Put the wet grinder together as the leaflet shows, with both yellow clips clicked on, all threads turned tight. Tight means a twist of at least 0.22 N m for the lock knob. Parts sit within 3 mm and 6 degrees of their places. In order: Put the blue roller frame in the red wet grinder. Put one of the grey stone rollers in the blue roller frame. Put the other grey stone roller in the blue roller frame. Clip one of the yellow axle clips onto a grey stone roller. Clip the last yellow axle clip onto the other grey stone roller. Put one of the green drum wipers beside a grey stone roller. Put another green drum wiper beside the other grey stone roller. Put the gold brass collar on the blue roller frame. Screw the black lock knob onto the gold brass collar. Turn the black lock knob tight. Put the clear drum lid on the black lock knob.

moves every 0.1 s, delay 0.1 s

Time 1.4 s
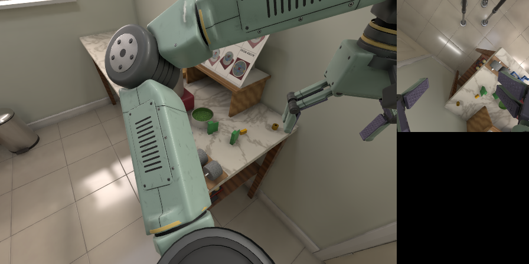C546 R558557306500600500403500524120e478534323

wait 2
B500503499
B501507498
B502511497
B502514496
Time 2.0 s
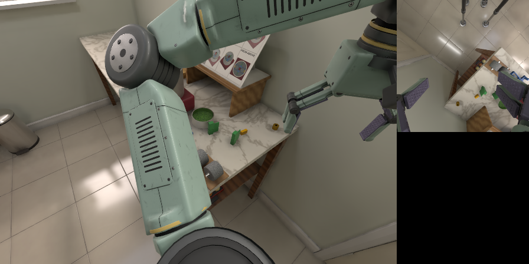C546 R558557306500600500403500524120e478534323

B502517495
B503520494
B503522493
B504526492
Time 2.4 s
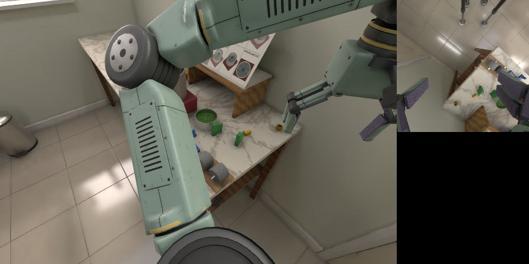C546 R558557306500600500403500524120e478534322

B504529492
B504531491
B505533490
B505535490
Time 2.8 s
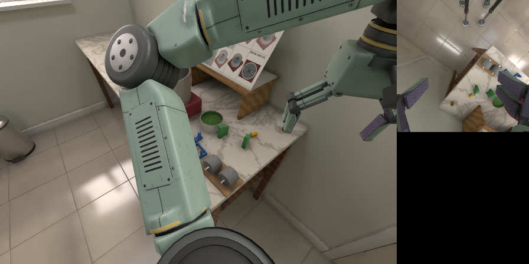C546 R558557306500600500403500524120e479534322

B506538489
B506540488
B506542487
B506543488
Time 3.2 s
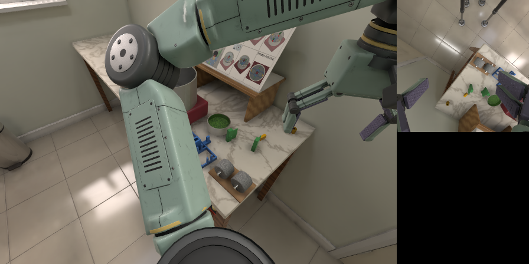C546 R558557306500600500403500524120e479534322

B507545487
B507546487
B507546486
B507547486
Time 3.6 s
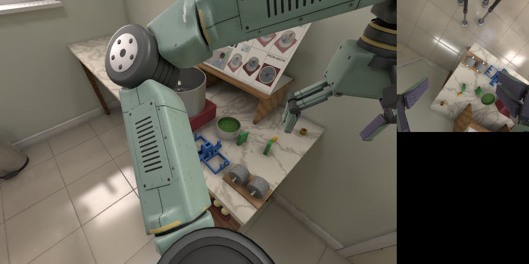C546 R558557306500600500403500524120e479534322

B507547486
B507548486
B507547486
B507546487
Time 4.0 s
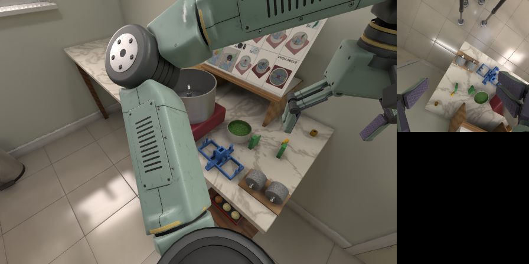C546 R558557306500600500403500524120e479534322

B507547486
B506545487
B506544487
B506543487
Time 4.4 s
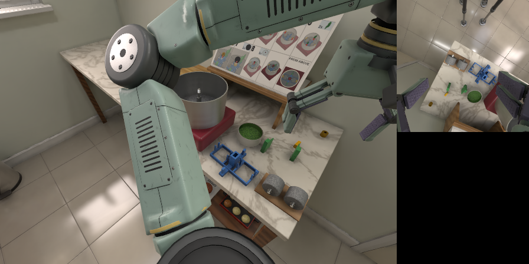C546 R558557306500600500403500524120e479534322

B506541488
B506540488
B506537489
B506536489
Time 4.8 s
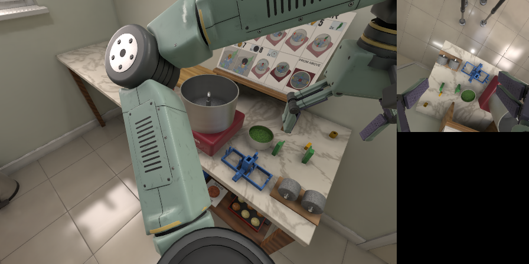C546 R558557306500600500403500524120e479534322

B505533491
B504530491
B504528492
B503525492
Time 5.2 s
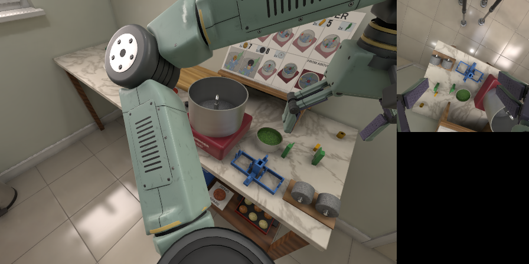C546 R558557306500600500403500524120e478534322

B503522494
B503519494
B503517495
B502513496
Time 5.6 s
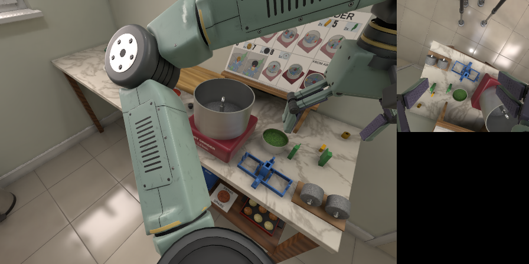C546 R558557306500600500403500524120e478534322

B501510498
B500506499
hold
hold
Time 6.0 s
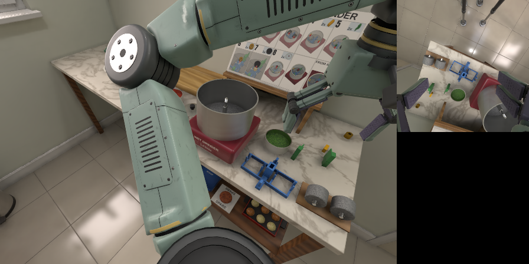C546 R558557306500600500403500524120e478534323

hold
R501511505500503500460
R502523511500506500460
R504539518500509500460
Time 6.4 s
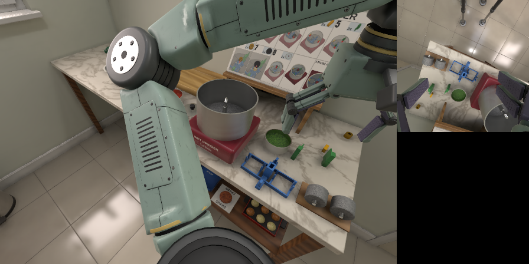C546 R558560308500600500404500527119e478535323

R505549523500512500460e493526510
R505557527500514500460e490524507
R505558527500515500460e491523506
R506561528500516500460e490519504
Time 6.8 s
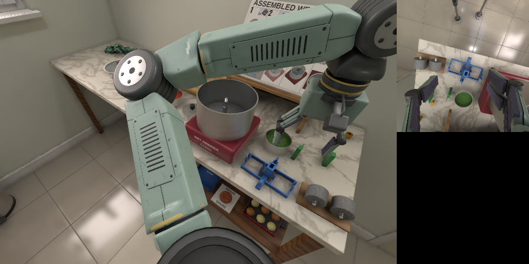C546 R560581317500600500410500543089e476545328

R505559528501515500466e494521505
R505557527501514499500e497528507
R505553524501513499500
R504541519501510499500
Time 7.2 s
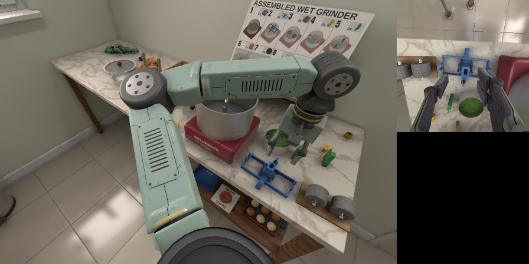C546 R563605328500600499421500561052e474555330

R502525512501505500500
R501512506
hold
hold
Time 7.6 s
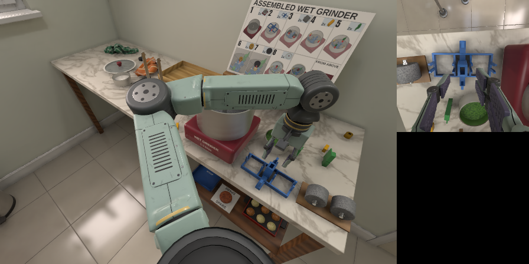C546 R564614333500600500425500566051e474562332

hold
hold
R499506498500501500490
R499513496
R498519496
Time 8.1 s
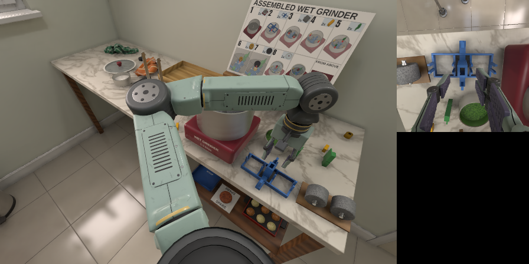C546 R563616332500600500426500567049e474563332

R499519498
R499517499
R500513499
R500507500
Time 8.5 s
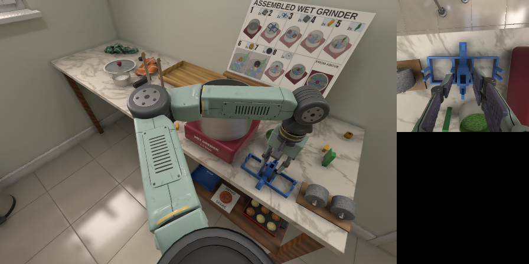C546 R563623331500600500426500567041e473566332

hold
hold
hold
R500500500500500500460
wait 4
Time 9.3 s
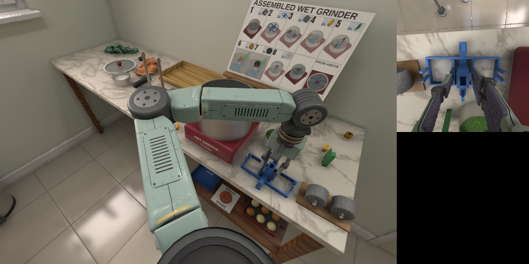C546 R563625331500600500426500567040e473567332

hold
hold
hold
hold
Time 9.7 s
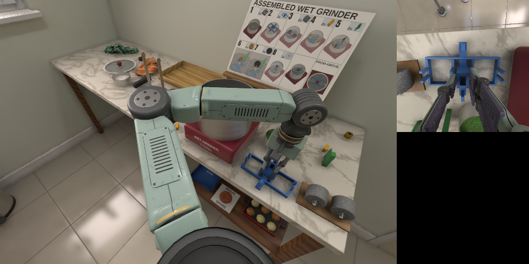C546 R563625331500600500426500567024e473567332

hold
R500493500
R501480500
R501464501
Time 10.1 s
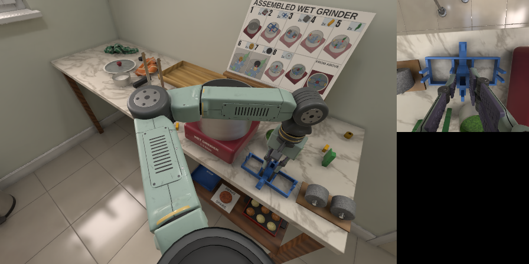C546 R563623331500600500426500567024e473567332

R501450503
R501442504
R502437506
R502434507
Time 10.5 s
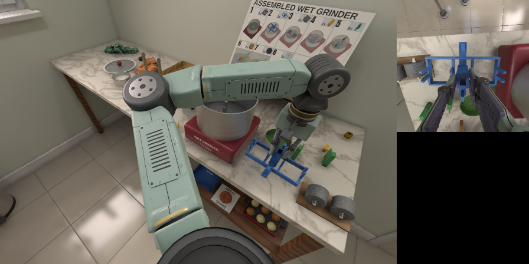C546 R563602332500600500426500567024e474558331

R501432509
R498433513
R493440517500499500500
R484453525
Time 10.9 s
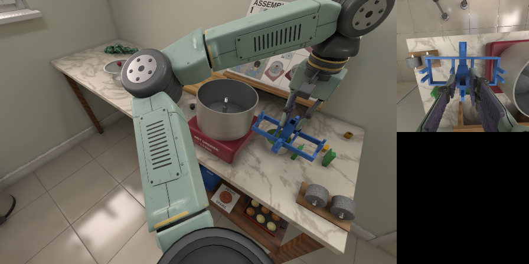C546 R563575337500600500426500567024e478545329

R474468534500498500500
R465482543500498500500
R458493548500497500500
R456500549e481505495
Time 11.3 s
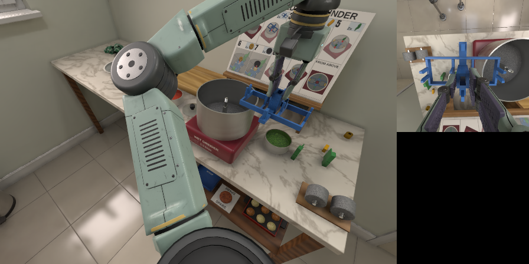C546 R552562351500600499424501565024e476541326

R457505547501498500500e482505495
R460507545501498500500e485504495
R463509541501498501500e488498493
R469509535501498501500e491493492
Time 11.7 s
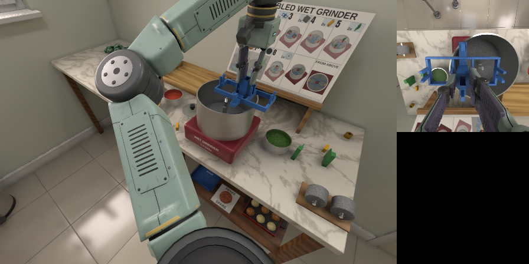C546 R535564370501600499422501563024e469544324

R476508526e494496495
R485505517
R493503508
hold
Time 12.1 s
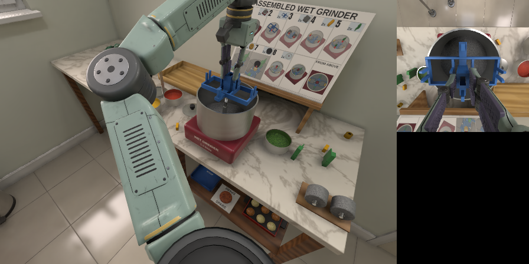C546 R526567380500600500421501562024e467543322

hold
hold
R500509501
R501519501
